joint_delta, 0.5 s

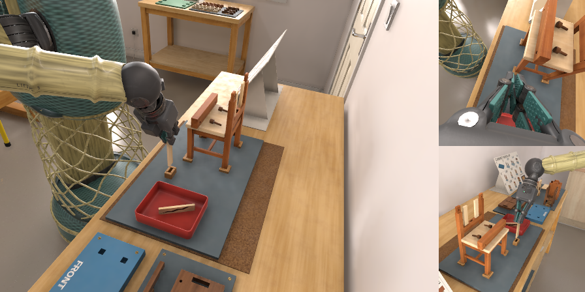R joints 121 50 59 112 -44 -61 -64, 644 -115 155, -18 50 -85, 95 32 0, 5. Torso joints 508. Camera 1107 -549 612, -45 65 -61, 78 62 8

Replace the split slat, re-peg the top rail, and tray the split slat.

R523497520486522466510495
